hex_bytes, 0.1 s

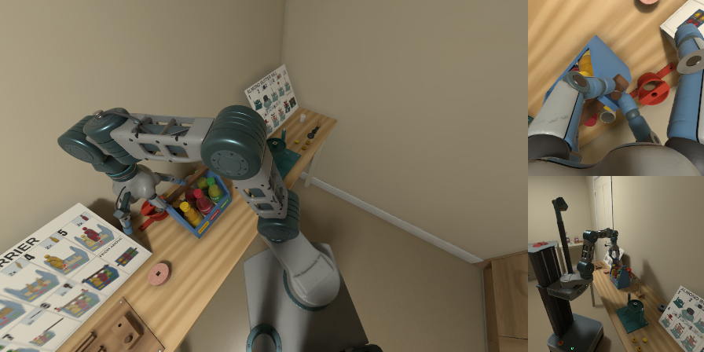R -331 491 262, 0 100 0, -84 0 54, 12, tips 0 -15 158, 97 0 156, 0 17 158, -100 0 155. Base. Camera 733, 0 80 60, 100 0 0

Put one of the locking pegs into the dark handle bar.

800800800800800800E308007DF80380080080080081E803800800800800800800
